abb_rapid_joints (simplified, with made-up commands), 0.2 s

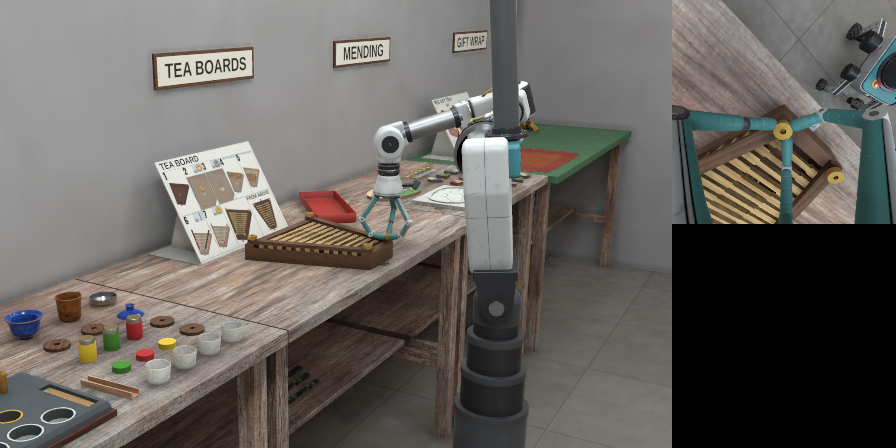R joints 55 106 -65 118 -88 73 107, 318 -472 36, 0 0 -100, 5 100 0, 18, tips 0 -17 166, 12 8 166, -10 11 166. Torso joints 287. Base. Camera -27 1683 687, 21 -94 -26, -97 -22 1
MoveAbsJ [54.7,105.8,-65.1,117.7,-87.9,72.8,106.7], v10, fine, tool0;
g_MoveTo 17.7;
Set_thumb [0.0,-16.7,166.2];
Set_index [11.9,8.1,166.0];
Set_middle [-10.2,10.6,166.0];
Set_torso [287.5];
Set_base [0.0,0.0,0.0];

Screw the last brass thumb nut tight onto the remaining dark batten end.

MoveAbsJ [54.5,105.9,-64.9,117.6,-87.7,72.9,113.9], v10, fine, tool0;
g_MoveTo 3.1;
Set_thumb [0.0,-5.8,161.1];
Set_index [-0.8,8.7,159.9];
Set_middle [-6.2,-6.1,160.0];
